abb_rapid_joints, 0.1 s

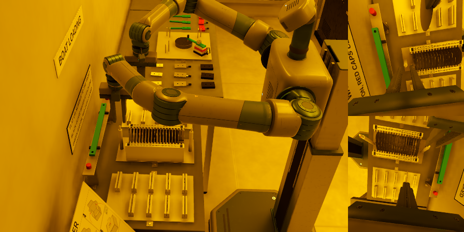R joints 108 32 -104 96 104 -84 -29, 629 -164 216, 1 0 -100, 100 0 1, 0. L joints 99 8 -100 67 101 -85 -33, 708 -2 169, 0 0 -100, -100 0 0, 27. Torso joints 683. Base. Camera 476 1219 1191, 1 -77 -63, -100 -2 2
T_ROB_R: MoveAbsJ [108.1,32.4,-104.1,96.2,104.2,-84.0,-28.8], vmax, fine, tool0;
T_ROB_R: g_MoveTo 0.0;
T_ROB_L: MoveAbsJ [98.7,7.9,-99.9,66.7,101.2,-85.1,-32.6], vmax, fine, tool0;
T_ROB_L: g_MoveTo 27.3;
Set_torso [682.5];
Set_base [0.0,0.0,0.0];

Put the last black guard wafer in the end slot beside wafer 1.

T_ROB_R: MoveAbsJ [109.9,31.9,-103.7,106.7,104.9,-82.4,-18.2], vmax, fine, tool0;
T_ROB_L: MoveAbsJ [97.4,2.8,-99.9,52.2,99.4,-85.0,-41.1], vmax, fine, tool0;
T_ROB_L: g_MoveTo 42.9;
Set_base [0.1,-0.1,0.0];
